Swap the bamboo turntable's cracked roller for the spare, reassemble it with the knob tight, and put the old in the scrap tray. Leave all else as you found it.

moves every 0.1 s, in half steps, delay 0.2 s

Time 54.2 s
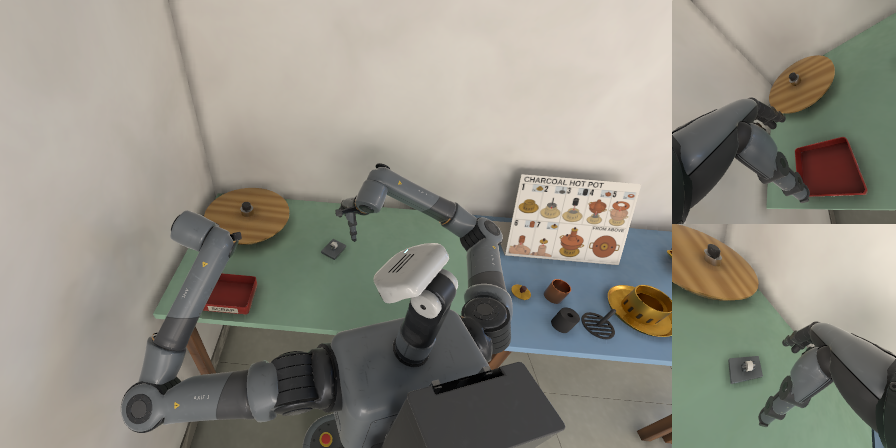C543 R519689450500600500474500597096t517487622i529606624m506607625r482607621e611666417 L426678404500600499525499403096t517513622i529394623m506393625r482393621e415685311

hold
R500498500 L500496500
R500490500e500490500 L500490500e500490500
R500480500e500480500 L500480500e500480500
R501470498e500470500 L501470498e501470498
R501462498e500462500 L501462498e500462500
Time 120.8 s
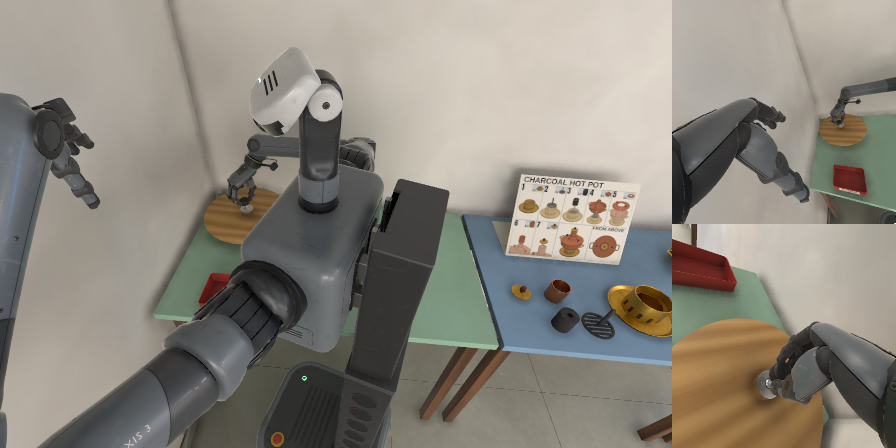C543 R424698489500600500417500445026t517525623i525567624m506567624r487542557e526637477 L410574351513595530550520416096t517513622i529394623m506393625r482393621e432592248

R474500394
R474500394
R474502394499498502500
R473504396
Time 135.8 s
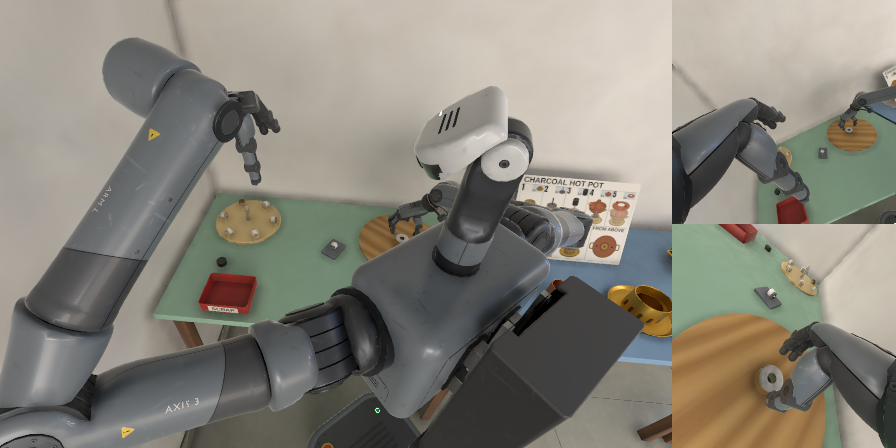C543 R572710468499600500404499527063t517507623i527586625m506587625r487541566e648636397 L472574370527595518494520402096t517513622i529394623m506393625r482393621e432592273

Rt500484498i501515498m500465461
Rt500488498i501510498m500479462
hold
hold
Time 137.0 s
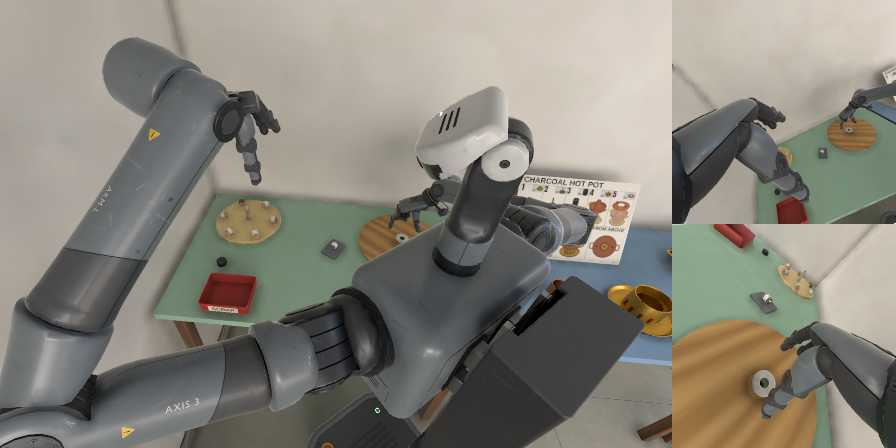C543 R570703469499600502404499527055t517497624i528593625m506544575r487541566e649633398 L472574370527595518494520402096t517513622i529394623m506393625r482393621e432592273

R410500552521498502500t500502498i499487500
R410500552521498502500t500508499i500494500
R410500552523498503500t500511500i500495500
R410500552523498501500t500511500
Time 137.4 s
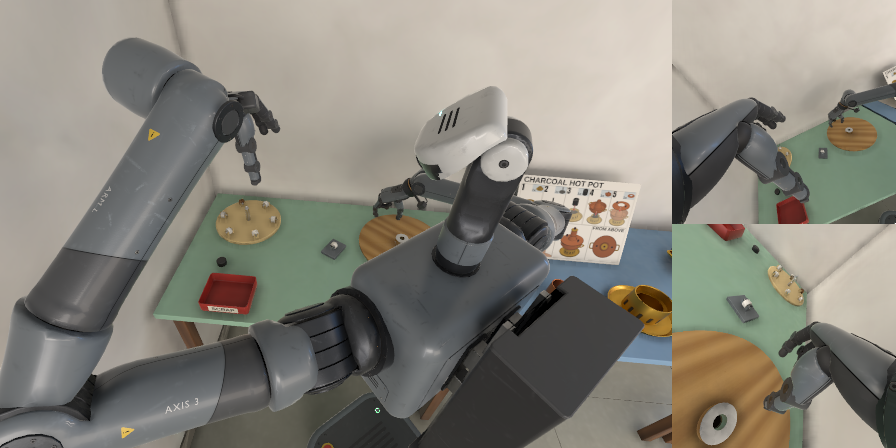C543 R553699479500599515403496525042t517503624i526579625m506544575r487541566e639639407 L471574370527595518494520402096t517513622i529394623m506393625r482393621e432592273

R413502549522500500500t500499500i500498500
R419502545519500501500t500508499i499488498m500500498r500500499
R438502535514498502500t500499500i500499500m500500499r500500501
R458500524510498502500t500504500i500502500
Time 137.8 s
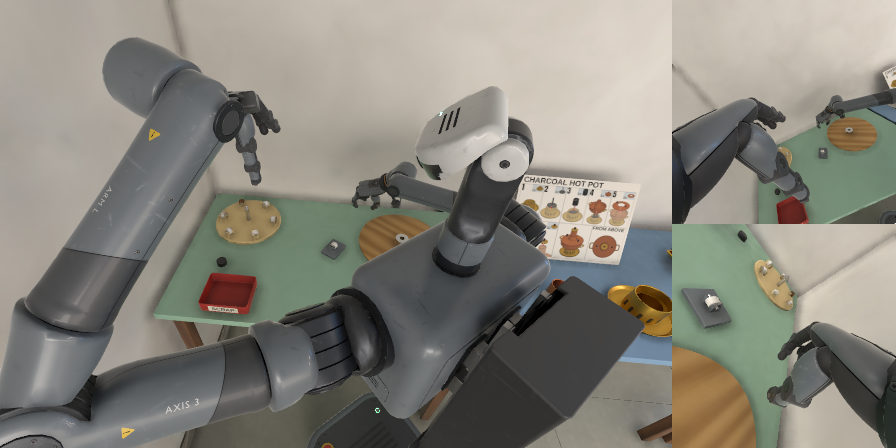C543 R533699491499595530403492523029t517514624i526575625m506544575r487541566e624648414 L472574370527595518494520402096t517513622i529394623m506393625r482393621e432592273

R481500510506500500500t500502500m500500501
R495500502
hold
Rt500501500
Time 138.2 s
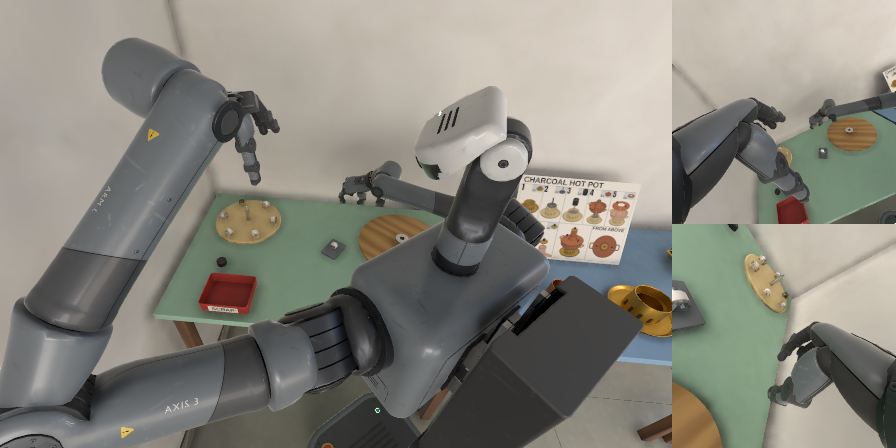C543 R523699496498593537403490522026t517516624i526574625m506544574r487541567e615651417 L471574370527595518494520402096t517513622i529394623m506393625r482393621e432592273

B501500501
B508500508
B520500523
B535501540
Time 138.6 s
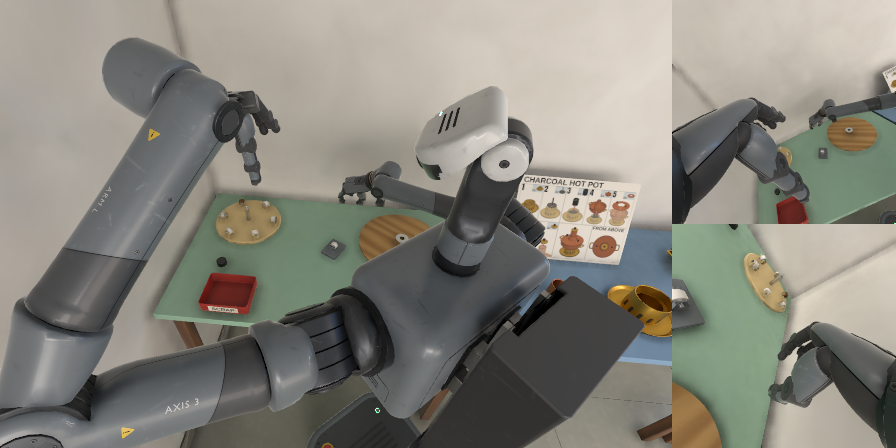C543 R523699496498593537403490522024t517518623i526574625m506544575r487541567e615651417 L472574370527595518494520402096t517513622i529394623m506393625r482393621e432592273

R491506505 L488504508 B547502553
R489506506 B556503561
R490504503500500500500 B559504565
L497500497 B559504565
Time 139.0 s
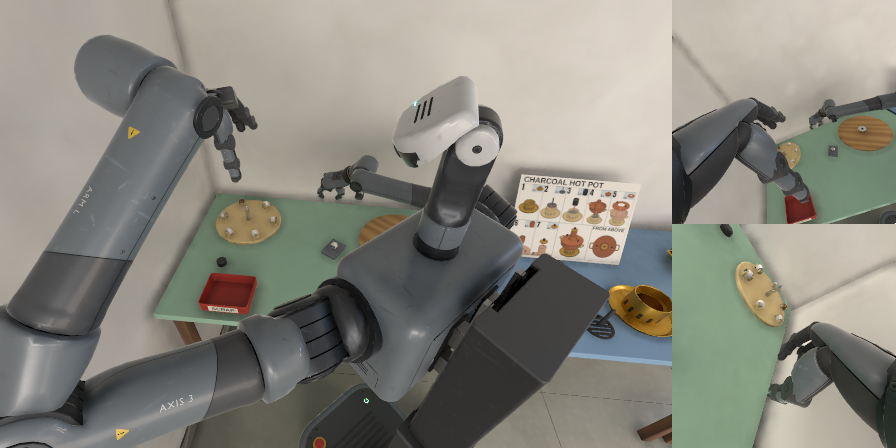C543 R497699503494593537401489511024t517518623i526574625m506544575r487541567e596651434 L459574371525595521504520402096t517513622i529394623m506393625r482393621e429592271

B556503559
B548502549
R504498500 B537501538
B523501525
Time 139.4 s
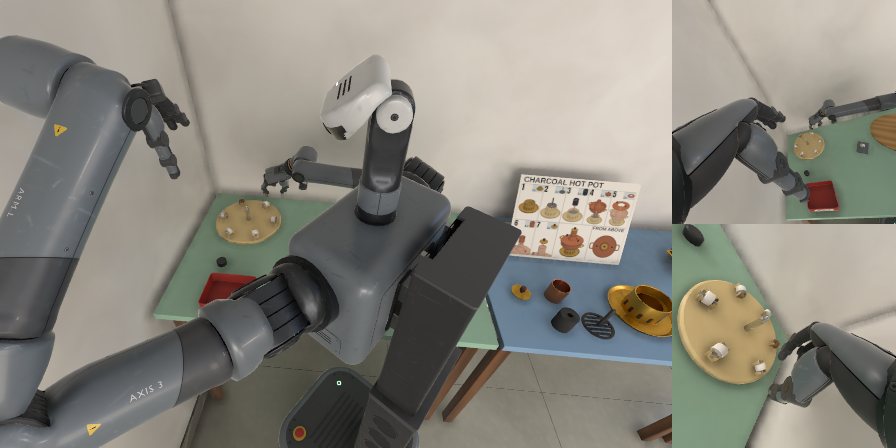C543 R444699508487593535401489492024t517518623i526574625m506544575r487541567e556651459 L433574372521594525523520405096t517513622i529394623m506393625r482393621e424592267

R510494497 L510498496
L514496497
R510494497
hold
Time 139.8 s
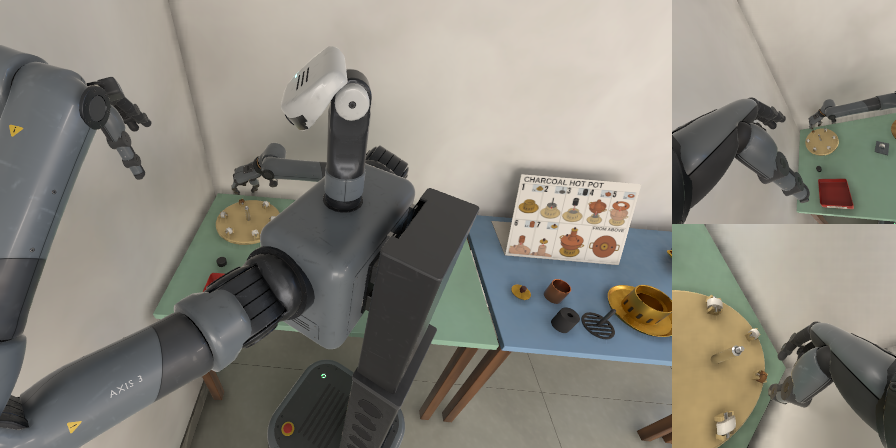C543 R422700508485593534402490484024t517518623i526574625m506544575r487541567e538651468 L421575371519594527531520407096t517513622i529394623m506393625r482393621e421592266

hold
hold
hold
hold
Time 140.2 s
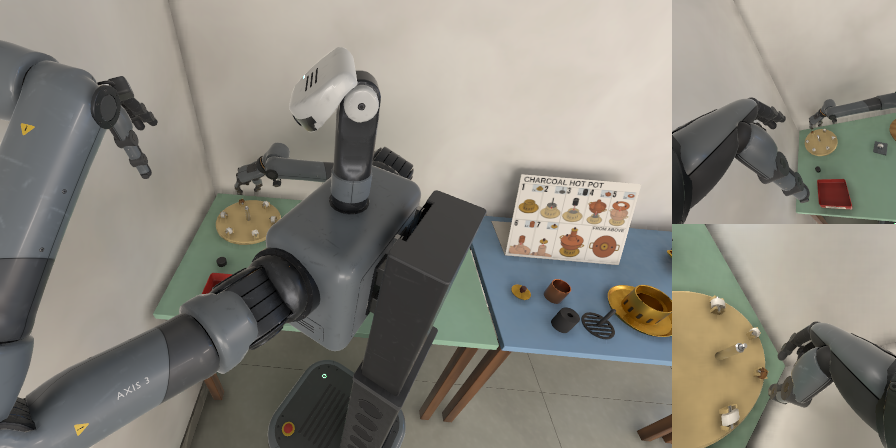C543 R424699507484593534402489484024t517518623i526574625m506544575r487541567e539651467 L423574371519595527530520407096t517513622i529394623m506393625r482393621e422591266

L505498498
hold
R494502504
R478504517
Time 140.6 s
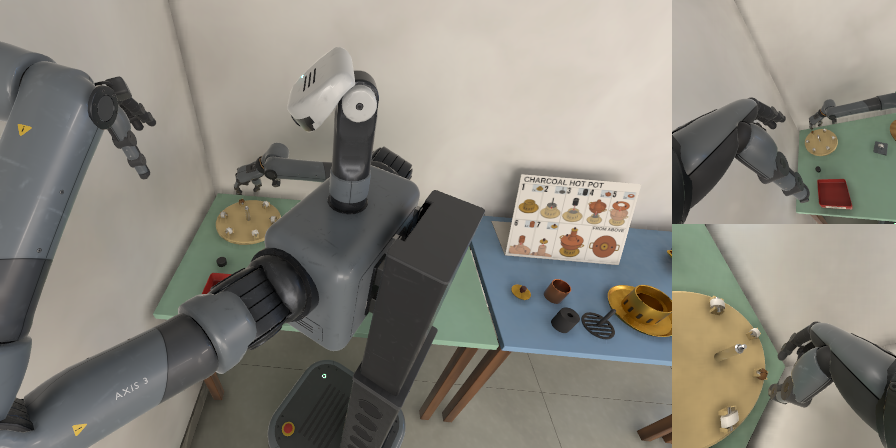C543 R424699507484593534402489484024t517518623i526574625m506544575r487541567e539651467 L423574371519595527530520407096t517513622i529394623m506393625r482393621e422592266

R461510527
R454536533
R459560531
R475562518
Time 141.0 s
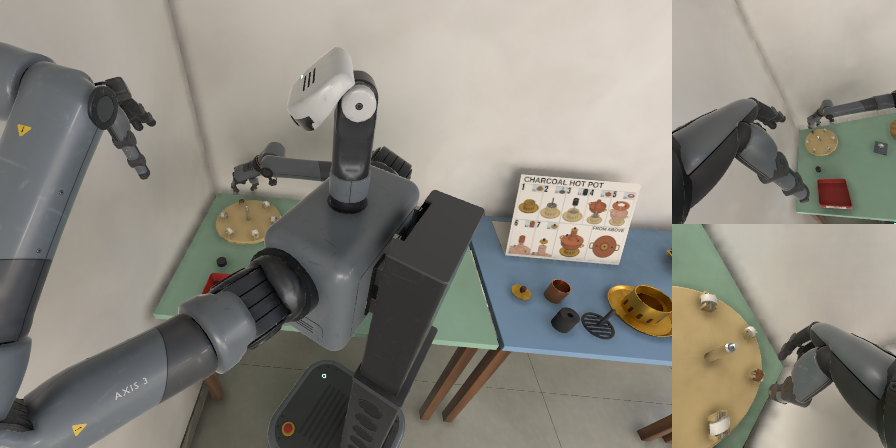C543 R420700510484593534402489484024t517518623i526574625m506544575r487541567e533651468 L423574371519595527530520407096t517513622i529394623m506393625r482393621e422592266

R491546505500500500500
R502524501
hold
hold
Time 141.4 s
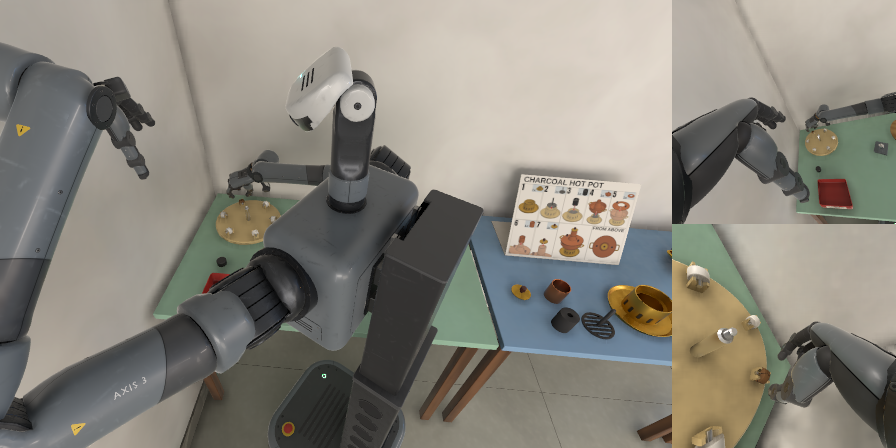C543 R414712515485593534402489484024t517518623i526574625m506544575r487541567e523653466 L422574371519595527530520407096t517513622i529394623m506393625r482393621e422592266

hold
R498514499500498500500
R498528499
R500532500
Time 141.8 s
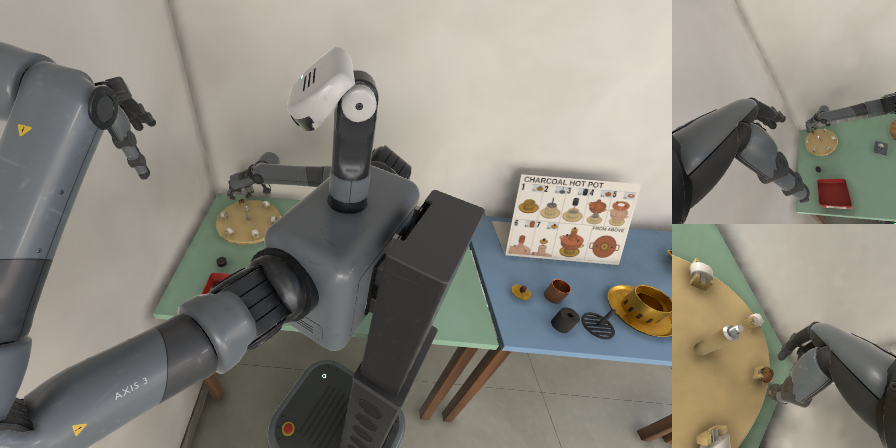C543 R414713515484593534402489484024t517518623i526574625m506544575r487541567e523653466 L423574371519595527530520407096t517513622i529394623m506393625r482393621e422592266

R500528500
R500516500
hold
hold
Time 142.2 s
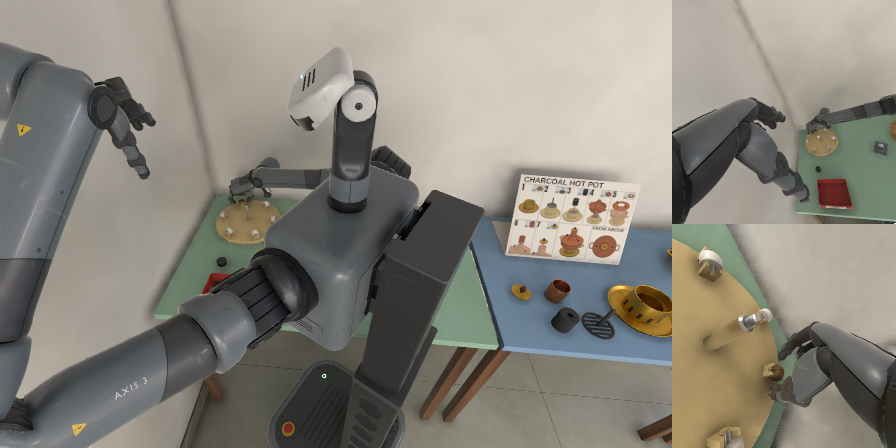C543 R414719515484593534402489483024t517518623i526574625m506544575r487541567e521654465 L423574371519595527530520407096t517513622i529394623m506393625r482393621e422592266

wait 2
Rt500505500i500496500
hold
Ri500496500
Rt500504500i500496500
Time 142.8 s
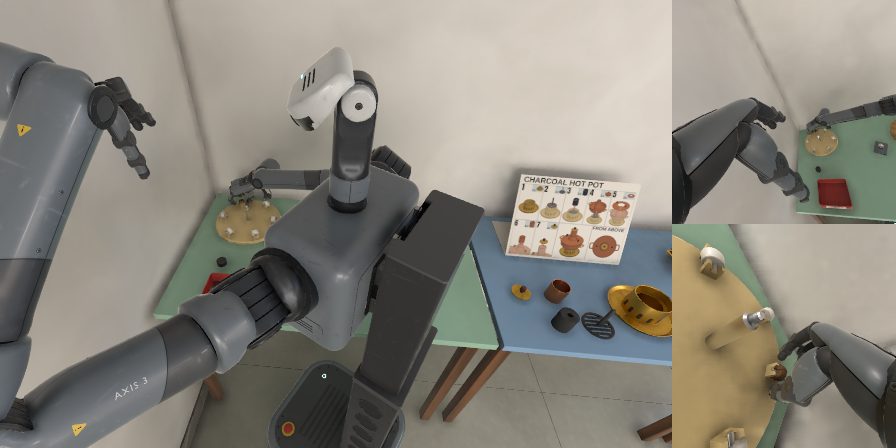C543 R414720515484593534402489483021t517520623i526573625m506544575r487541567e521654464 L423574371519595527530520407096t517513622i529394623m506393625r482393621e422592266

Ri500496500
Rt500503500i500496500
Rt500504500i500496500
Ri500496500
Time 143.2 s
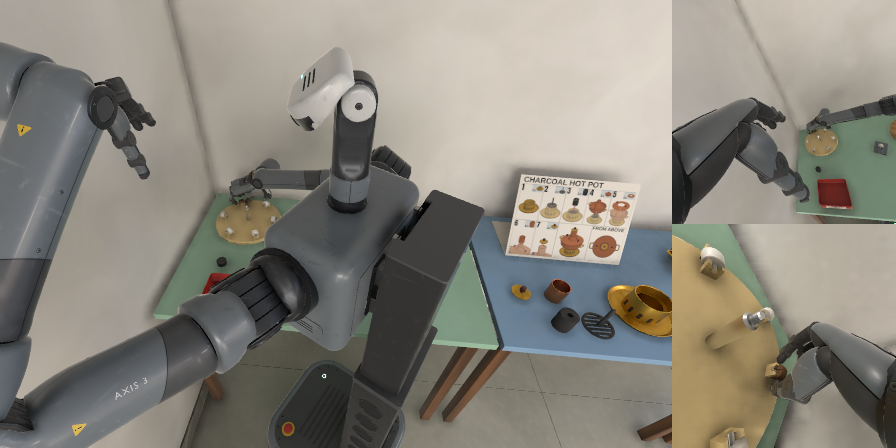C543 R414720515484593534402489483014t517525623i525568625m506544575r487541567e521654464 L423574371519595527530520407096t517513622i529394623m506393625r482393621e422592266

Rt500504500i500496500
Rt500499500i500496500
Rt500502499i500498499r500500499
Rt500506498i499495498m500500497r500500497
Rt501509498i500494498
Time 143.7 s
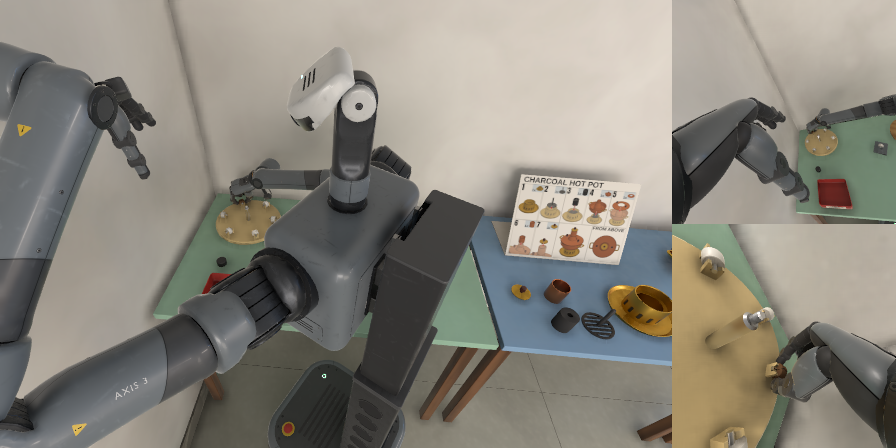C543 R414720515484593534402489483011t517527624i525564625m506544575r487541567e521654464 L423574371519595527530520407096t517513622i529394623m506393625r482393621e422592266

Rm500500497r500500497
Rm500500497r500500497
Rm500500497r500500497
Rm500500497r500500497
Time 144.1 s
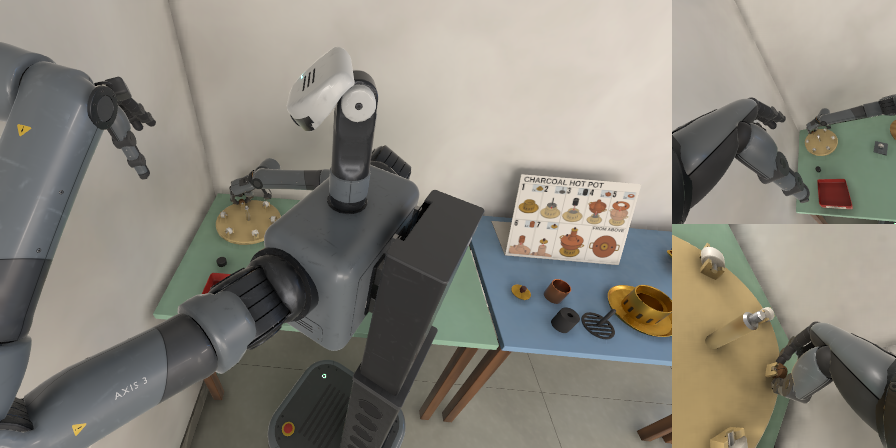C543 R414720515484593534402489483009t517528623i525563625m506544572r487541564e521654464 L423574371519595527530520407096t517513622i529394623m506393625r482393621e422592266

Rm500500497r500500497
hold
R500492500m500500497r500501497
R498480499
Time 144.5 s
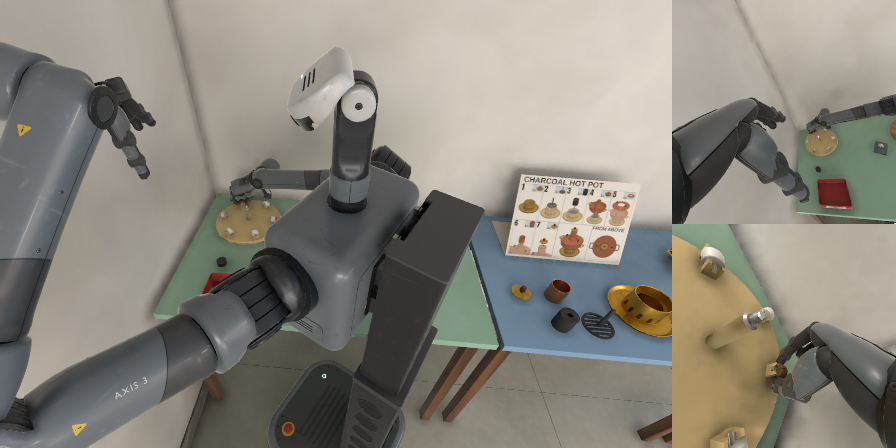C543 R414720515484593534402489483009t517528623i525563625m506544568r487541560e521654464 L423574371519595527530520407096t517513622i529394623m506393625r482393621e422592266

R498464499m500500497r500501498
R500448500
R499434491
R497424475498498499500
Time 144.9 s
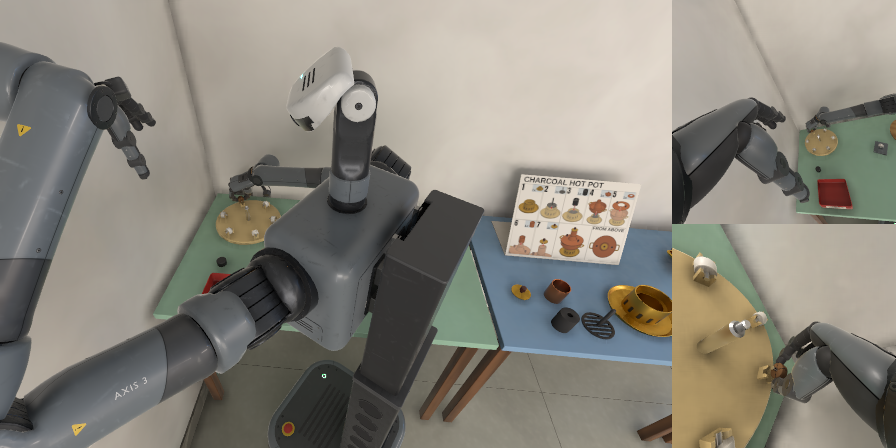C543 R413714515484593534402489483009t517528623i525563625m506544565r487542557e522653465 L423574371519595527530520407096t517513622i529394623m506393625r482393621e422592266

R491436447494498498500
R485462419493500495500
R483488398491500494500
R481498391491500496500
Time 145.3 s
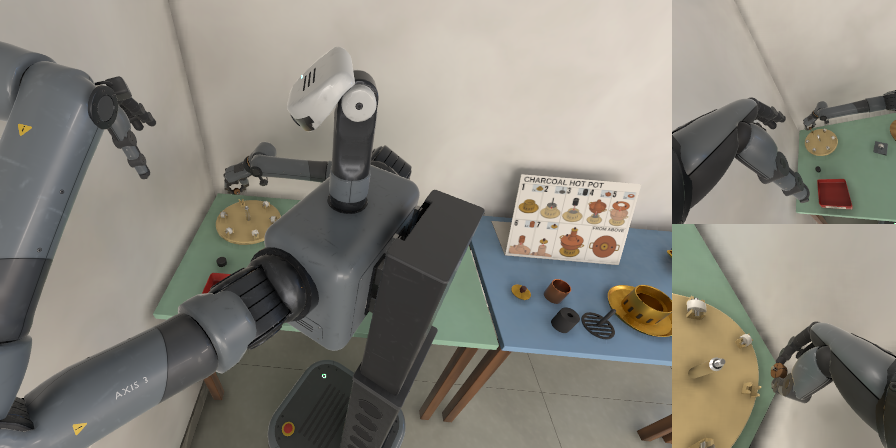C543 R412700506485594532402490483009t517528623i525563625m506544564r487542557e526651468 L423574371519595527530520407096t517513622i529394623m506393625r482393621e422592266

R481500391489498496500
R481500391489498496500
R481498391491500496500
R481500391491500494500
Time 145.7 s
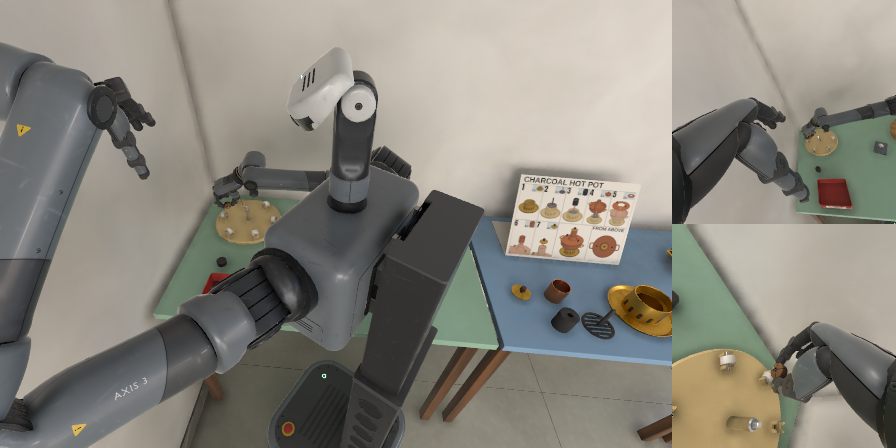C543 R409699483488596525402492483009t517528623i525563625m506544564r487542557e527656464 L423574371519595527530520407096t517513622i529394623m506393625r482393621e422592266

R481500391490500494500
R480500390489498496500
R481500391491498496500
R481500391491500496500
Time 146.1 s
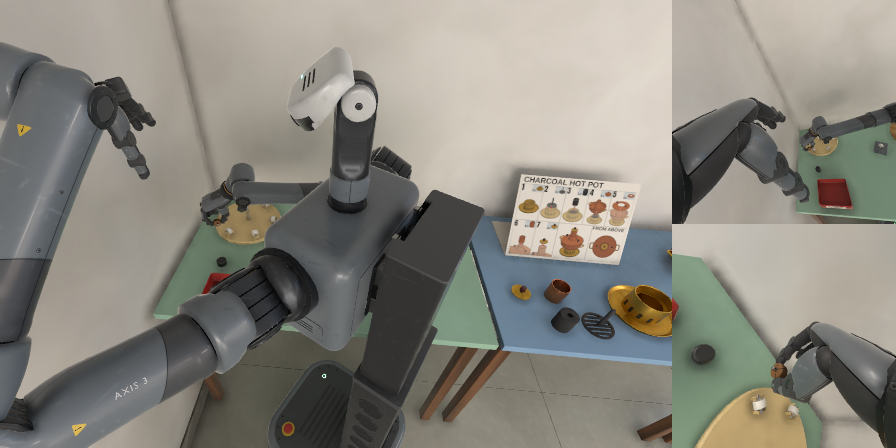C543 R405699459492598518402495484009t517528623i525563625m506544564r487542557e522661458 L423574371519595527530520407096t517513622i529394623m506393625r482393621e422592266

R483500392489500496500
R481500391489500496500
R481500393491500496500
R481500391491500496500
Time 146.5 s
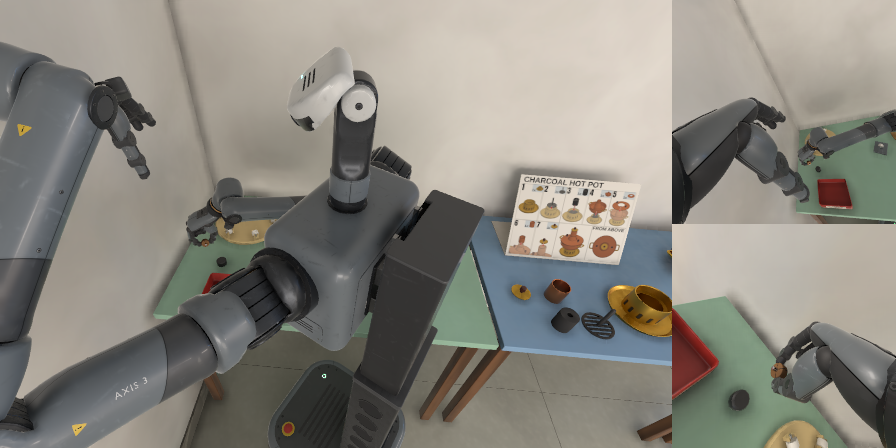C543 R402699435495599510401497483009t517528623i525563625m506544564r487542557e516666451 L423574371519595527530520407096t517513622i529394623m506393625r482393621e422592266

R483500394491500494500
R485500399491500494500
R487500415493500497500
R490500440494500500500e477498482
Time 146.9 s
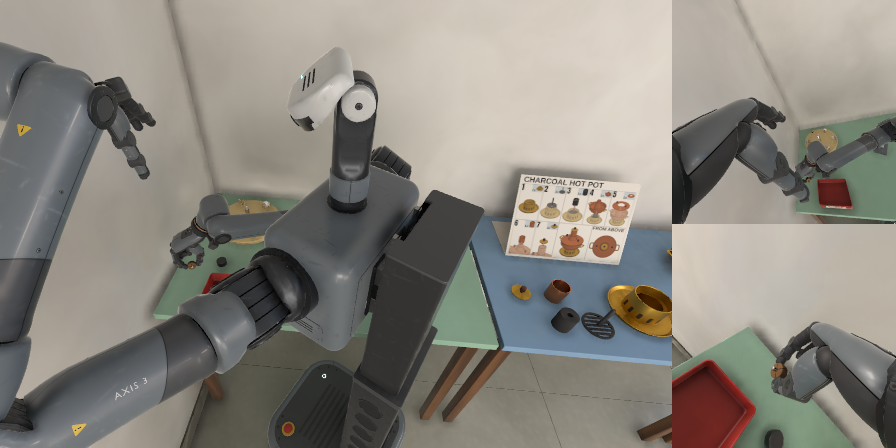C543 R398699412499600504401499484009t517528623i525563625m506544564r487542557e508669441 L423574371519595527530520407096t517513622i529394623m506393625r482393621e422592266

R493500463e483492500
R497500486498500499500
R501500498
hold
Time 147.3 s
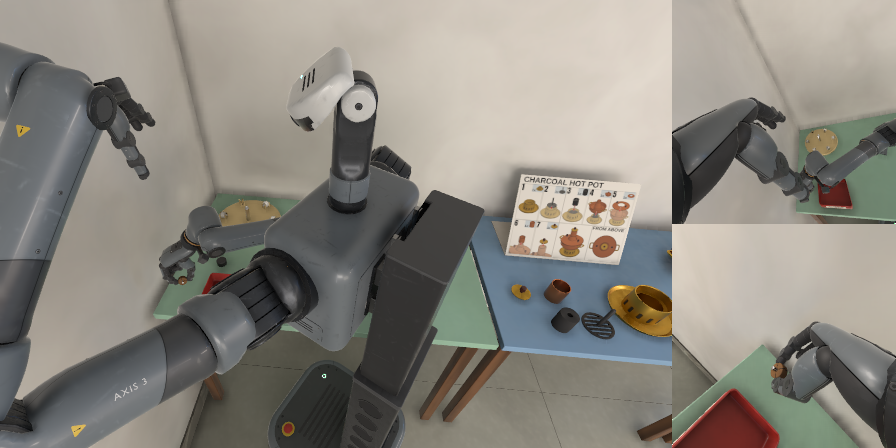C543 R396699399500600501401500484009t517528623i525563625m506544564r487542557e503669437 L423574370519595527530520407096t517513622i529394623m506393625r482393621e422592266

hold
B496500496
B485500486
B470501474
L512496498 B456501467
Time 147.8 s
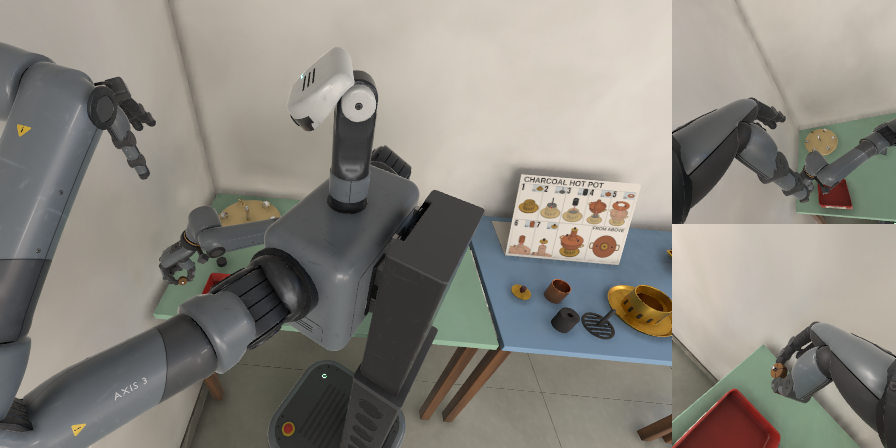C543 R397700400500600500401500484009t517528623i525563625m506544564r487542557e503668437 L423574371519594527530520407096t517513622i529394623m506393625r482393621e422592266

R510492497 L517494496 B447501463
B444501458
B447501457
R497504503 B454501462
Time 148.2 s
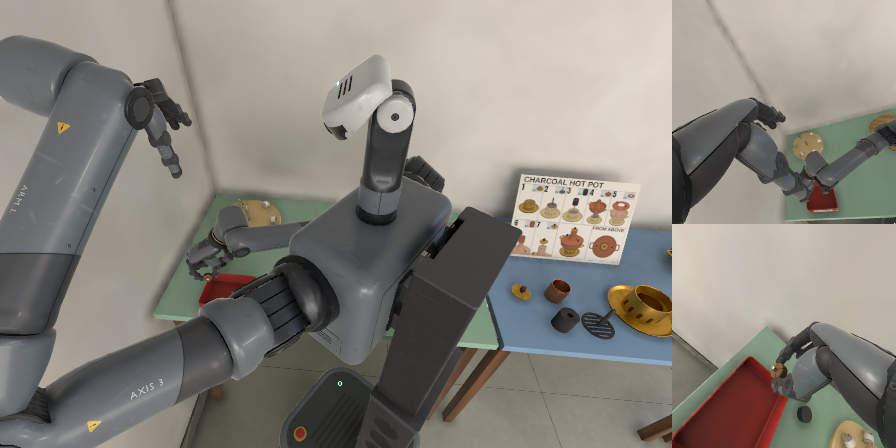C543 R417700404500600500400500496009t517528623i525563625m506544564r487542557e527668428 L440574372522595524519520404096t517513622i529394623m506393625r482393621e426591267

B467500472
R497504503 B482499486
R494502500t502506499i499493498m500501499r500501499 L492502503
hold
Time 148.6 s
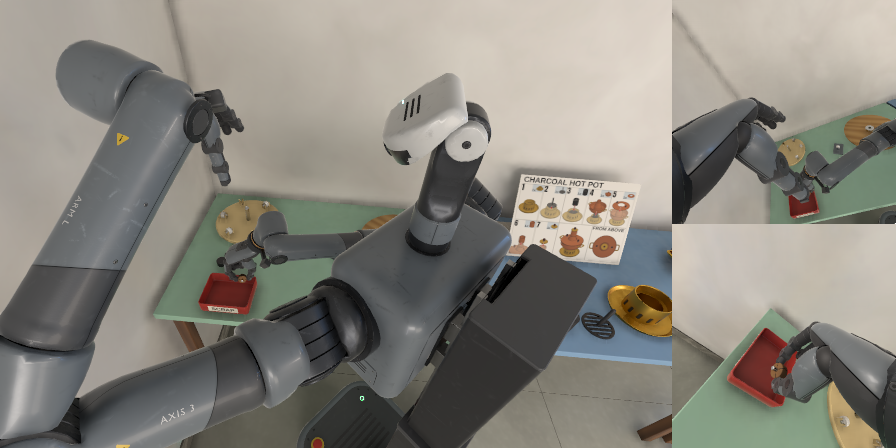C543 R441699403500600500400500508009t517528623i525563625m506544564r487542557e552669414 L459574368525595521507520402096t517513622i529394623m506393625r482393621e432591267

hold
hold
hold
hold
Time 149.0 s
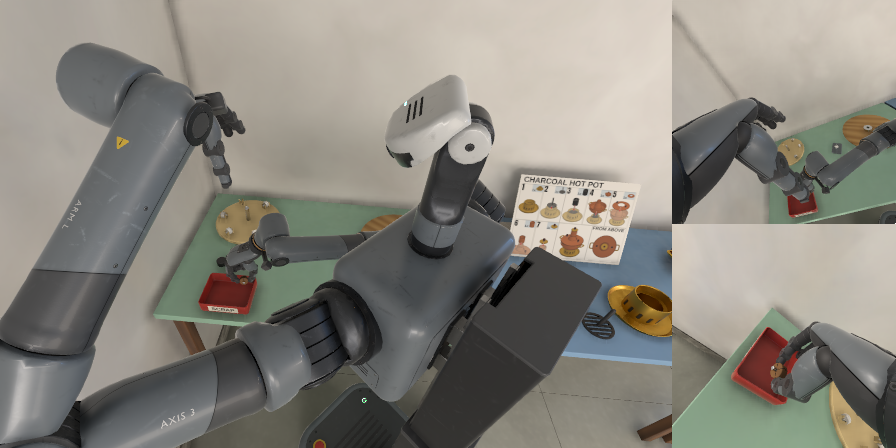C543 R440700402500600500400500508010t517528623i525563625m506545563r486543556e552668413 L458574368525594521507520402096t517513622i529394623m506393625r482393621e433591266

hold
hold
hold
hold
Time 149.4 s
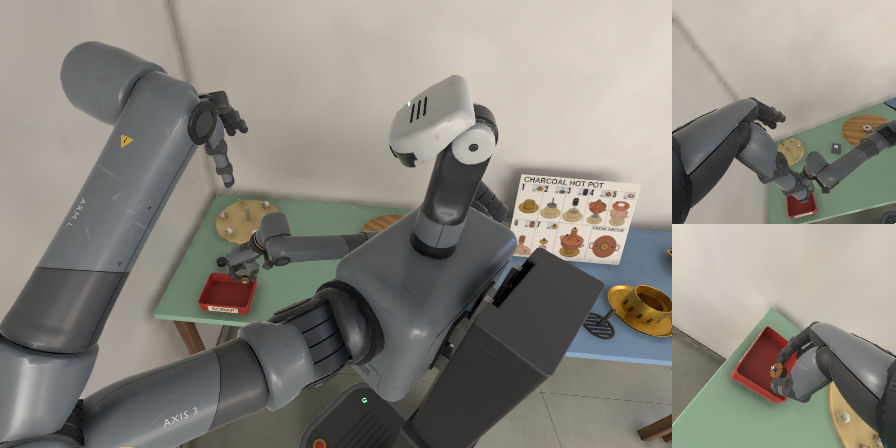C543 R441699402500600500400500508010t517528623i525563625m506545563r486543556e553668413 L460574368525595521507520402096t517513622i529394623m506393625r482393621e433591266

R483512504 B500500500
R465530507e470484510
R446552511e457466526
R442566515e453464520
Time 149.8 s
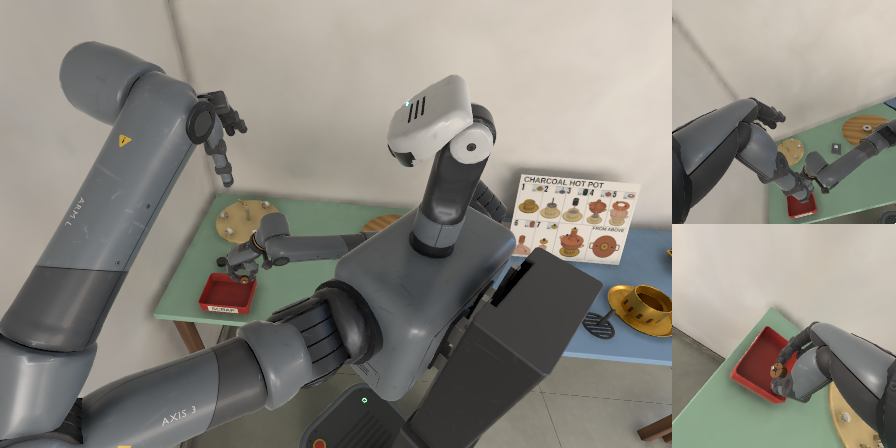C543 R440701403500600500400500508010t517528623i525563625m506545563r486543556e552668412 L460574368525595521506520402096t517513622i529394623m506393625r482393621e433591266

R460570514e466482499
R485566505
R498552499
R503534499
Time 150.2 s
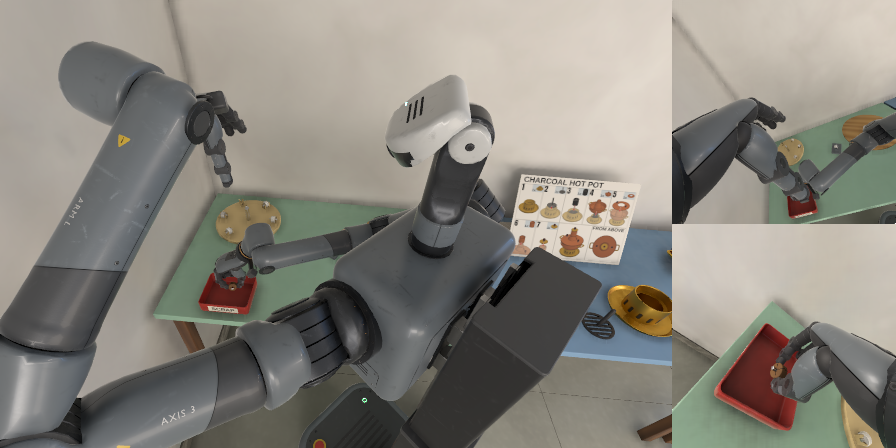C543 R429714405501600500400501508010t517528623i525563625m506545563r486543556e542662415 L459574368525595521507520402096t517513622i529394623m506393625r482393621e433591266

R500516500
hold
hold
hold
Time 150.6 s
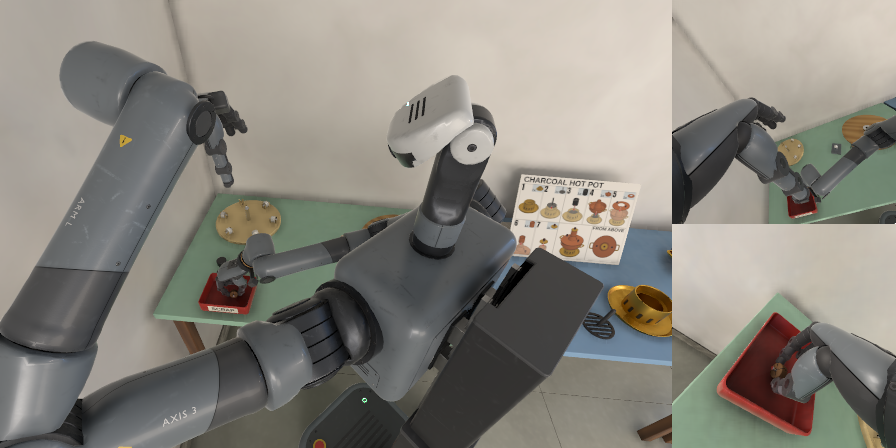C543 R429722405500600500400500508010t517528623i525563625m506545563r486543556e542664413 L459574368525595521507520402096t517513622i529394623m506393625r482393621e433591266

Rt501505499i500495498
Rt500502500i500498500
Rt500499500i500501500
Rt500499500i500501500
